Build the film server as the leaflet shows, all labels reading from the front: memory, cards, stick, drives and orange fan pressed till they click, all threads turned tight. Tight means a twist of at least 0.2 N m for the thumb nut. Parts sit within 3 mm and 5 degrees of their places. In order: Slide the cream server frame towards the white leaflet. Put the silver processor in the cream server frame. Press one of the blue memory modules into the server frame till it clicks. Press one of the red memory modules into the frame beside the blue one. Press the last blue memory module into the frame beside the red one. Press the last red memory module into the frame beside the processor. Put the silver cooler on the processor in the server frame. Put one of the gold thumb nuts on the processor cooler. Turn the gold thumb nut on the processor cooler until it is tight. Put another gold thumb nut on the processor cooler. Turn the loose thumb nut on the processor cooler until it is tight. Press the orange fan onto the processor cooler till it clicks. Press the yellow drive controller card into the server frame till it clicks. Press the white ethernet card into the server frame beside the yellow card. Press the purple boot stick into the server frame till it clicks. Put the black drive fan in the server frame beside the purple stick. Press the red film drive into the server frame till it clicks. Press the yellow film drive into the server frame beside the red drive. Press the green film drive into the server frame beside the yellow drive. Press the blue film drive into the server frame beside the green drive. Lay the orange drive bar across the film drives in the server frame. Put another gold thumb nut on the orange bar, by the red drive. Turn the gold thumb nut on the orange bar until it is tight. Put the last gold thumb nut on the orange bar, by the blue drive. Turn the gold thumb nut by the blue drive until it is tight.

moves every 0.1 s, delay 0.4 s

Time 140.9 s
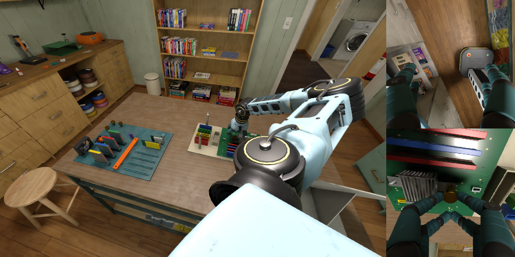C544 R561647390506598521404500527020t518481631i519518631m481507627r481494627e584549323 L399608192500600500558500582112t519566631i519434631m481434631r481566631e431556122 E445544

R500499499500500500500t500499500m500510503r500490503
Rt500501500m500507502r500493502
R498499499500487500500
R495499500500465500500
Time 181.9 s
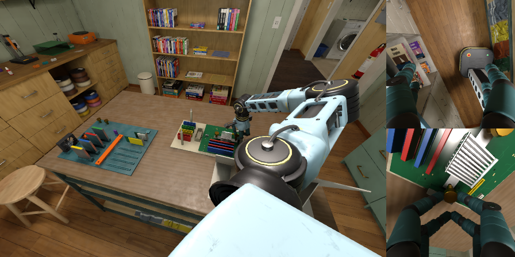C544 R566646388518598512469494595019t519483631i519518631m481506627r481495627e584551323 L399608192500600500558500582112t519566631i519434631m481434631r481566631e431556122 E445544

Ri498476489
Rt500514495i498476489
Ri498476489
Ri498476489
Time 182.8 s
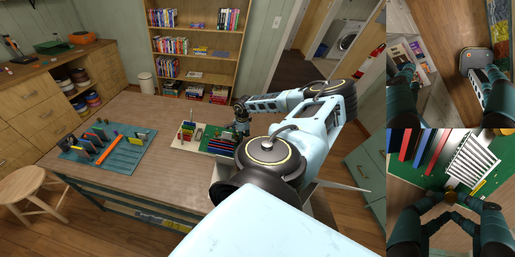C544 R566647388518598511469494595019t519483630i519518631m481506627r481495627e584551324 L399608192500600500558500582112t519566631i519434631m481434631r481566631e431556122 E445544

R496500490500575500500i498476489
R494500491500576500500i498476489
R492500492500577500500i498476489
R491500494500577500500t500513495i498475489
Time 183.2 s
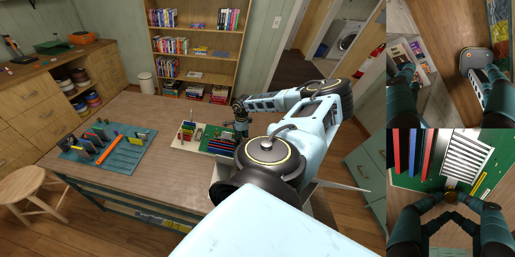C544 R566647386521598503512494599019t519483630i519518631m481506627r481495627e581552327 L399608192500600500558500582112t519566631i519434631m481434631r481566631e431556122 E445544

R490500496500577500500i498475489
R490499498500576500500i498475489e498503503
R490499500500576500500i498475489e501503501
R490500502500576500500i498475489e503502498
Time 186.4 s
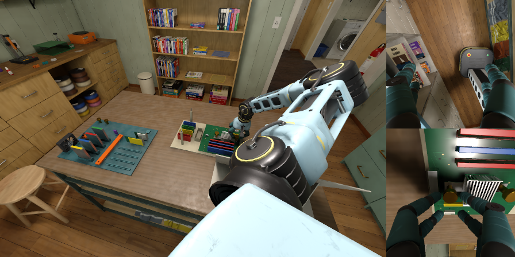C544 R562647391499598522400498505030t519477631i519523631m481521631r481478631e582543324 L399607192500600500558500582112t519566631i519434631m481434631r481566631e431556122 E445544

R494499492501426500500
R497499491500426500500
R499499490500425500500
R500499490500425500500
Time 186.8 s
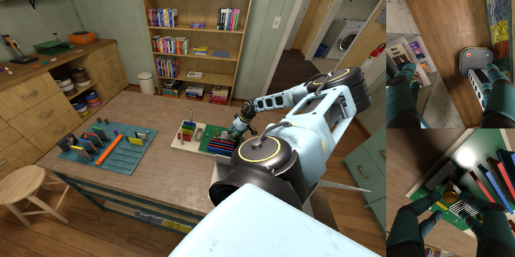C544 R559646389484597516429500429030t519477631i519523631m481523631r481477631e585547322 L399607192500600500558500582112t519566631i519434631m481434631r481566631e431556122 E445544

R502500490501426500500e491510512
R504499492500426500500e490510513
R506499492500426500500
R508499494500426500500
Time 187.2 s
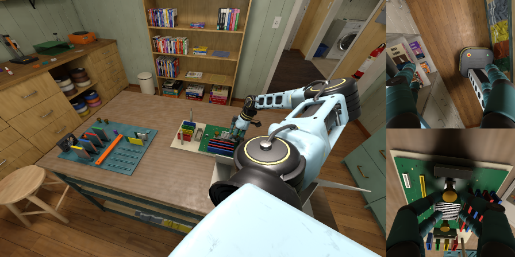C544 R557646386478597498507500400030t519477631i519523631m481523631r481477631e583551325 L399607192500600500558500582112t519566631i519434631m481434631r481566631e431556122 E445544

R509500495500426500500
R510500497500427500500
R509499499500427500500
R509499501500427500500e499500502
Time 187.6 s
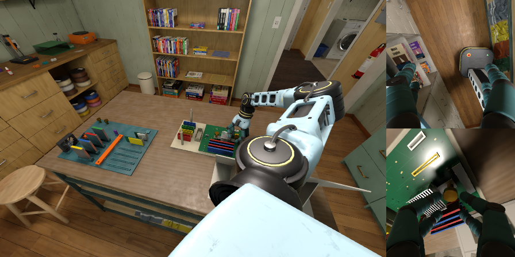C544 R559646383487597482580500440030t519477631i519523631m481523631r481477631e579554329 L399608192500600500558500582112t519566631i519434631m481434631r481566631e431556122 E445544

R508499503500426499500e502500499
R507499505500426500500e505499496
R506499506500426500500e507498494
R505499507500427500500e508496492
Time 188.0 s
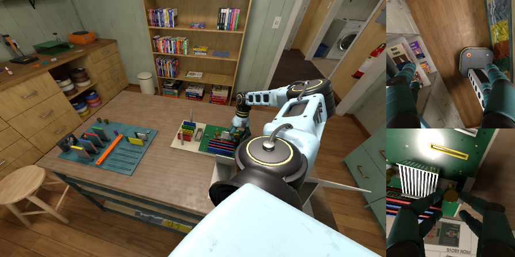C544 R562646382504598478598500521030t519477631i519523631m481523631r481477631e577554330 L399608192500600500558500582112t519566631i519434631m481434631r481566631e431556122 E445544

R504499507500431500500t499505500i500495500m500495500r500504500e509495491
R502499505500451500500e507496493
R501499502500475500500t500505500i500495500r500504500
R500500500500493500500t500505500i500499500m500495500r500504500
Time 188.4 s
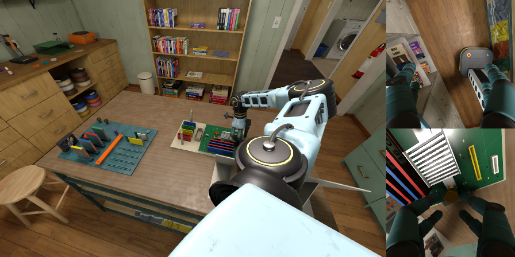C544 R565646384519598489548500588030t519477631i519523631m481523631r481477631e579554329 L399607192500600500558500582112t519566631i519434631m481434631r481566631e431556122 E445544

R500500499500504500500t500499500r500504500
R499500496500525500500t500501500i500498499m500499500r500502500
R499500493500547500500t500505498i500490497m500494498r500506498
R497500492500564500500t500511496i500483494m500487495r500512495
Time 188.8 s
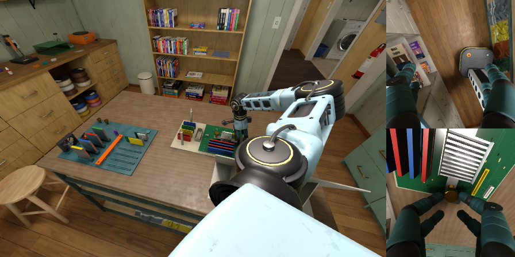C544 R566646387522597501497500600022t519482631i519520632m481518631r481481631e581553327 L399608192500600500558500582112t519566631i519434631m481434631r481566631e431556122 E445544

R496499491500570500500t500514494i500478491m500483492r500517492e493504507
R495499492500572500500t500513495r500513494e495505506
R494499493500572500500m500492496e497504503
R492499494500572500500m500493497r500507497e499502502
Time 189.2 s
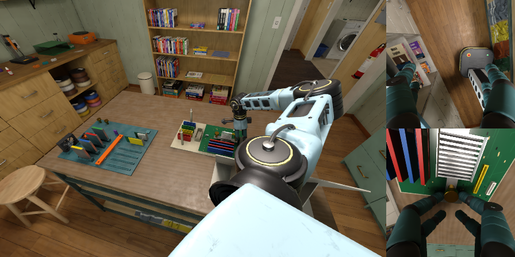C544 R566647385521598493529500596021t518483631i519520631m481514630r481486630e579553329 L399608192500600500558500582112t519566631i519434631m481434631r481566631e431556122 E445544

R491499496500572500500e502501499
R491499498500572500500e504500497
R491499499500572500500e508498493
R492499501500573500500e509498491
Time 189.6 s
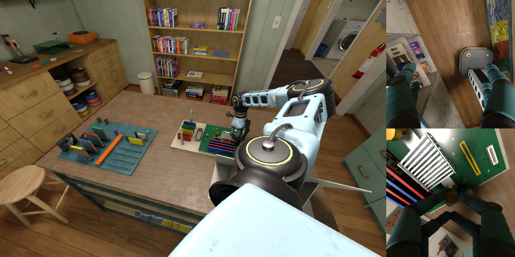C544 R563646383509598480590500543019t519484630i519519631m481506627r481494627e578554330 L399607192500600500558500582112t519566631i519434631m481434631r481566631e431556122 E445544

R492499502500573501500e511496489
R494499504500573501500e512496488
R495498505500572501500e512494487
R496498506500572501500e511491487
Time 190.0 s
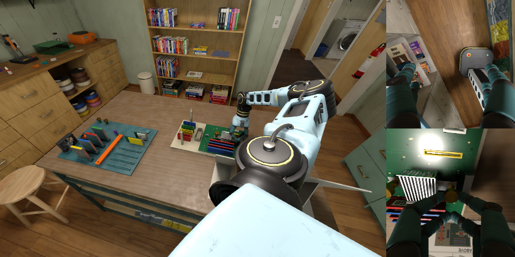C544 R560647383492598480592500462019t519484630i519519631m481506627r481494627e579554329 L399607192500600500558500582112t519566631i519434631m481434631r481566631e431556122 E445544

R498499506500572501500e510490488
R500499507500573500500e508488489
R501499507500573500500
R503498506501572500500
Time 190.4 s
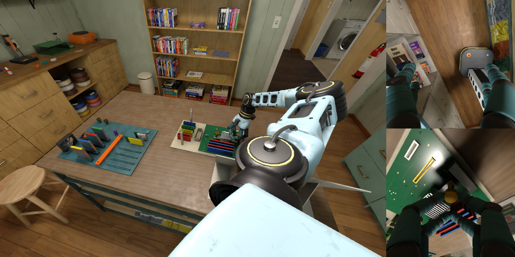C544 R558647385479598493533500406019t519483631i519518631m481506627r481494627e583552325 L399607192500600500558500582112t519566631i519434631m481434631r481566631e431556122 E445544

R504498505501572501500
R506498504501572501500
R507499503501572501500e492486506
R507499501501572501500e492491507
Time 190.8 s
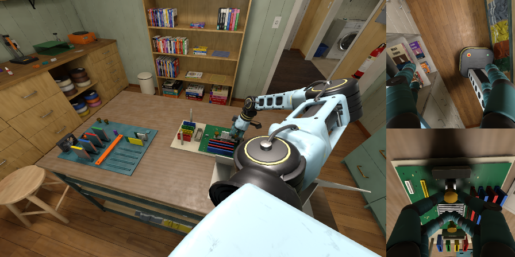C544 R558647389481598511451500413019t518483631i519518631m481506627r481494627e584548322 L399608192500600500558500582112t519566631i519434631m481434631r481566631e431556122 E445544

R507499500501569500500t500510497i500485495m500495498r500506498e493497507
R505499499501553500500t500504499i500495499m500498499r500502499e494498506
R503499499500533500500t500499500i500501500m500501500r500499500
R501499499t500497500i500503500m500503500r500497500
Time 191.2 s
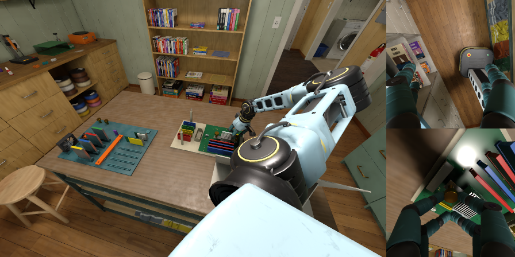C544 R561647391495597522403500477019t518483631i519518631m481506627r481494627e582543324 L399608192500600500558500582112t519566631i519434631m481434631r481566631e431557122 E445544

Rt500496500i500505500m500505500r500495500
hold
Ri500501500
Rm500508502r500493502
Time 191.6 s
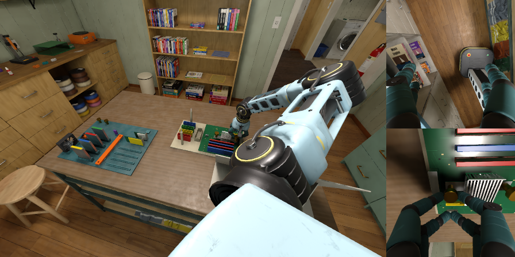C544 R563647391508597521406500533022t518481631i519519631m481507627r481492627e581542326 L399607192500600500558500582112t519566631i519434631m481434631r481566631e431556122 E445544

Rm500509503r500491503
R499499500500488500500i500501500m500509503r500491503
R496499500500465500500t500499500i500501500m500506502r500494502
R493499499500443500500m500504501r500496501
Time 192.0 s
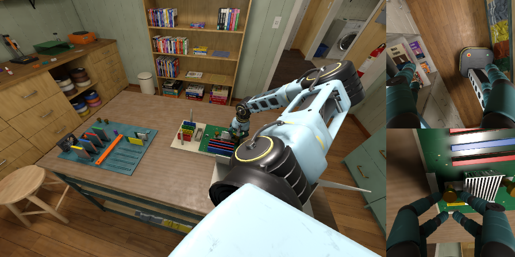C544 R563647391508597521407500536029t518478631i519523631m481511627r481488627e581542326 L399607192500600500558500582112t519566631i519434631m481434631r481566631e431556122 E445544

R492499498501431500500
R492499497501427500500e510510491
R492499496501427500500m500501500e510516492
R492499494500426500500
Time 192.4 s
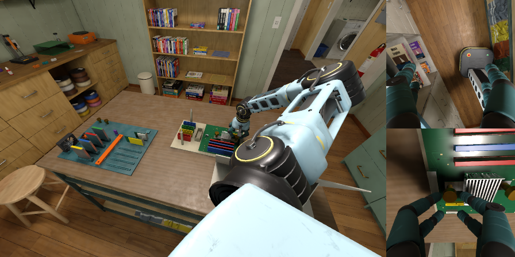C544 R562647391503598522401500514030t518477631i519523631m481521631r481479631e582542325 L399607192500600500558500582112t519566631i519434631m481434631r481566631e431556122 E445544

R493500492500426500500
R495499491500425501500
R497499490500426501500
R500499490500426500500e494515509
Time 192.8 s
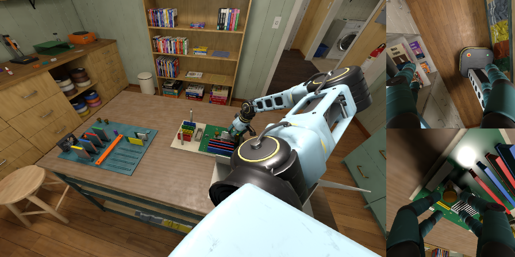C544 R559647390486597518422501437031t518477631i519523631m481522631r481478631e584546323 L399608192500600500558500582112t519566631i519434631m481434631r481566631e431556123 E445544

R502500490500426500500
R504499491500426500500
R505499492500426500500
R506499493500426500500
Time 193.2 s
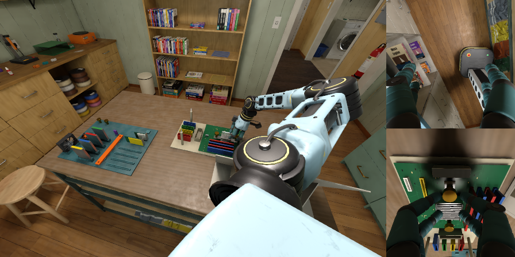C544 R557647386478597501497500400031t518477631i519523631m481523631r481478631e583551324 L399608192500600500558500582112t519566631i519434631m481434631r481566631e431557122 E445544

R508499494500426500500
R509499496500426500500
R510499499500426500500e495502505
R510500500500427500500e498502503
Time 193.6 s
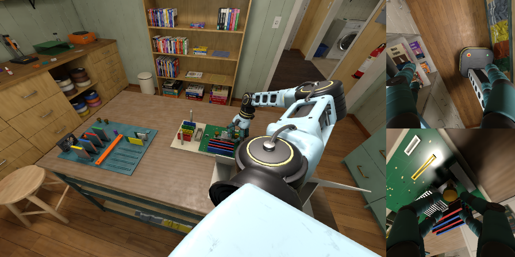C544 R559646383485597484574500432031t518477631i519523631m481523631r481478631e580554328 L399607192500600500558500582112t519566631i519434631m481434631r481566631e431556122 E445544

R509500502500427500500e501500500
R508499504500427500500e504498497
R507499506500426500500e506498495
R505499507500426500500
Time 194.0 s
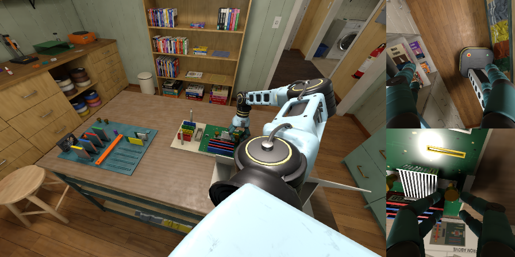C544 R562646382503597478599500511031t518477631i519523631m481523631r481478631e577554330 L399607192500600500558500582112t519566631i519434631m481434631r481566631e431557122 E445544

R504499508500426500500
R502499506500440500500t500505500i500495500m500496500r500504500
R501499503500464500500
Rt500505500i500495500m500496500r500504500
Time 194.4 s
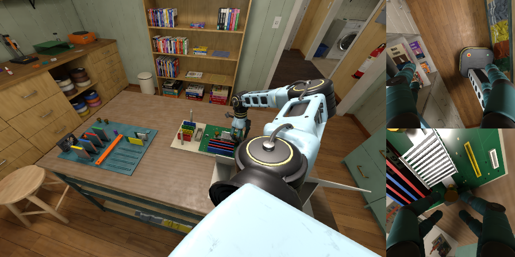C544 R565646384518598487557500582031t518477631i519523631m481523631r481477631e579554329 L399608192500600500558500582112t519566631i519434631m481434631r481566631e431556122 E445544

R501500500500498500500t500505500i500499500m500496500r500504500
R500500498500514500500t500505500m500496500r500504500
R499500494500537500500t501500500m500496501r500504501
R498500492500556500500t500505498i500491497m500495498r500505498e494506508
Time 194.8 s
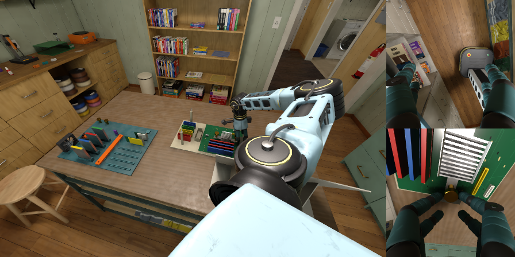C544 R566646387522597500498500600024t518481631i519521631m481520631r481480631e581552327 L399608192500600500558500582112t519566631i519434631m481434631r481566631e431556122 E445544

R496500492500567500500t500510496i500483494m500488495r500511495e493507507
R495499492500571500500t500513494i500477491m500484492r500516492
R494499493500572500500i500479492
R493499494500573500500t500513495i500478491m500492496r500508496
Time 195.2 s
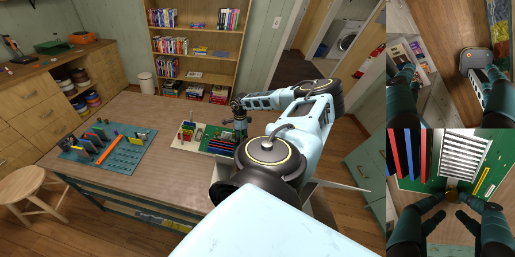C544 R566646386522598496520500598023t519483632i519521632m481515631r481485631e579553329 L399608192500600500558500582112t519566631i519434631m481434631r481566631e431556123 E445544

R492499495500573500500
R491498497500572500500i500478492m500493497
R491498499500572500500e507500495
R492498500500572500500e509499492
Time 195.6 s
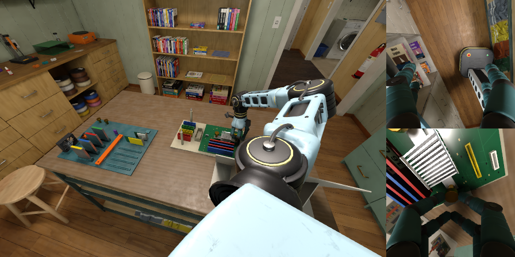C544 R564646383511598481585500553019t519484630i519519631m481506627r481494627e577554330 L399607192500600500558500582112t519566631i519434631m481434631r481566631e431556122 E445544

R492499502500572500500e511499490
R493499503500572500500e511496488
R494499504500573501500e512495488
R495499505500573501500e513493485
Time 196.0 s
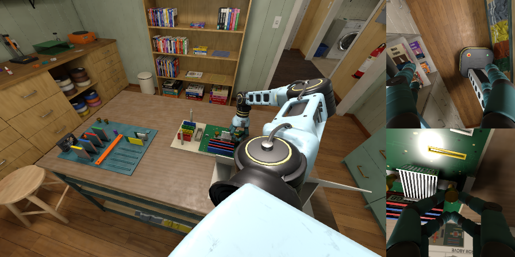C544 R560646382494598479596500472019t518484631i519519631m481506627r481494627e579554329 L399607192500600500558500582112t519566631i519434631m481434631r481566631e431556122 E445544

R497499506500573501500
R499499507500572500500
R500499507500572500500
R502499507501572500500e503484494
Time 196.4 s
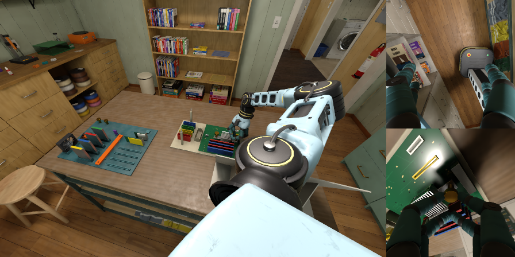C544 R558647385480598490543500410019t518483631i519518631m481506627r481494627e582553325 L399607192500600500558500582112t519566631i519434631m481434631r481566631e431556122 E445544

R504499506501573501500e500483497
R505498505501573501500e497485501
R506498503501572501500
R507499502501572500500
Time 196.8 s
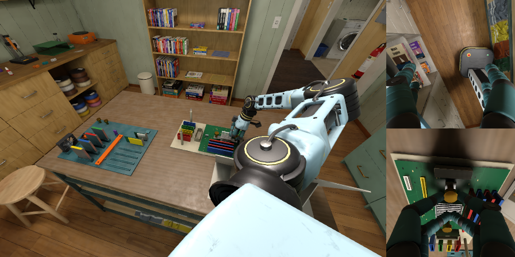C544 R558647388480598508461500408019t518483631i519518631m481506627r481494627e584548323 L399608192500600500558500582112t519566631i519434631m481434631r481566631e431556122 E445544

R507499500501572500500
R506499499501561500500t500507498i500490497m500496499r500504499
R504499499501542500500t500501500i500501500m500500499r500499500
R502499499501522500500t500498500i500502500m500502500r500498500
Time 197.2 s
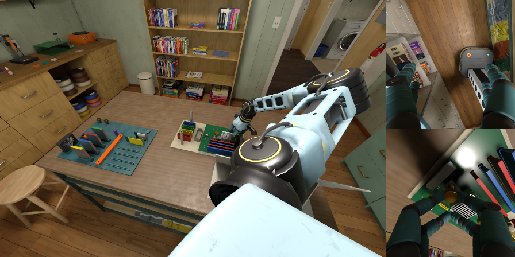C544 R560647390493598521406500467019t518483631i519518631m481506627r481494627e582543324 L399607192500600500558500582112t519566631i519434631m481434631r481566631e431556122 E445544

Rt500496500i500504500m500504500r500496500
R500499499500503500500t500495500i500505500m500509502r500491502
Rt500495500i500503500m500511503r500489503
Rt500499500m500511503r500490503
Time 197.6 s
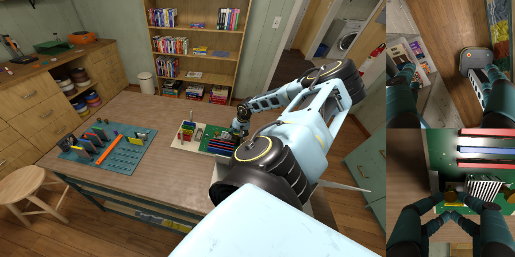C544 R563646391507597522405500531022t518481631i519519631m481507627r481493627e580541326 L399607192500600500558500582112t519566631i519434631m481434631r481566631e431556122 E445544

Rm500508502r500492502
R500499499500496500500m500505501
R497500500500476500500m500503501e505502495
R494500500500453500500
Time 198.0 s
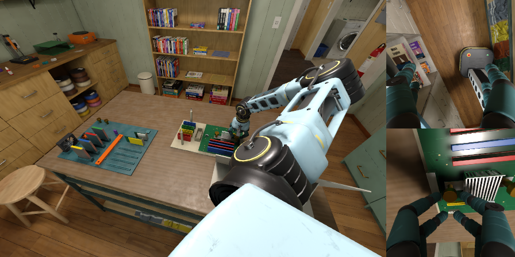C544 R563646391508597521406500535031t518476631i519523632m481516629r481484629e580541326 L399607192500600500558500582112t519566631i519434631m481434631r481566631e431556122 E445544

R492500499500436500500
R492499497500430500500m500501500
R493499496500427500500e510512491
R493499495500426500500e509518493
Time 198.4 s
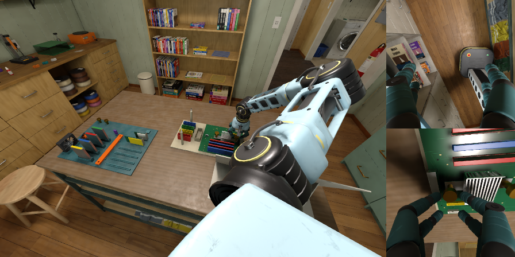C544 R562646391505597522402500522030t518477631i519523632m481522631r481478631e581542325 L399607192500600500558500582112t519566631i519434631m481434631r481566631e431556122 E445544

R493499493500426500500
R494499492500426501500
R496499490500426501500
R498499490500425501500
